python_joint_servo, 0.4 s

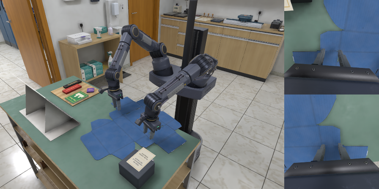R joints -8 57 -7 74 -11 50 23, 585 -133 49, 2 11 -99, -20 -97 -11, 40. L joints 7 67 17 50 -31 68 2, 647 176 50, -2 -11 -99, -20 -97 11, 40. Torso joints 575. Base. Camera 1247 635 770, -65 -55 -53, -65 76 0
right.servo_j([-0.145, 0.992, -0.117, 1.293, -0.188, 0.864, 0.398])
right.gripper.move(0.040)
left.servo_j([0.118, 1.171, 0.291, 0.876, -0.549, 1.187, 0.034])
left.gripper.move(0.040)
torso.move(0.575)
base.move(0.000, 0.000, 0.000)

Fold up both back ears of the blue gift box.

right.servo_j([0.047, 0.980, 0.012, 1.343, -0.102, 0.762, 0.213])
left.servo_j([0.241, 1.249, 0.379, 0.747, -0.449, 1.251, -0.138])
